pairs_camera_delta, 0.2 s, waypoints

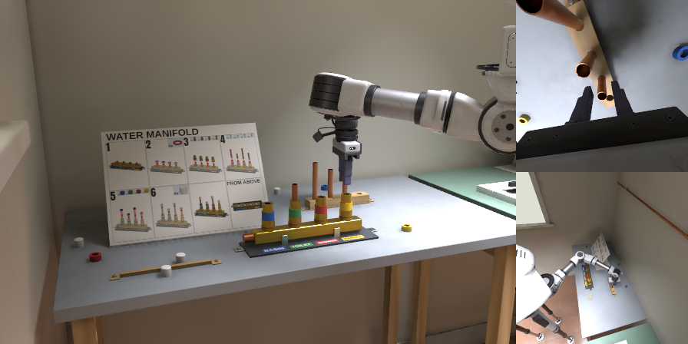R 264 22 1518, 2 97 25, -17 -24 96, 32. Base. Camera 1292, -2 -97 -24

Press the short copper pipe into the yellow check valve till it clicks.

position x=+0 y=+17 z=+4 rotation rx=+0.0 ry=+0.0 rz=+0.0 | base forward=+0 left=+0 turn_left=+0.0
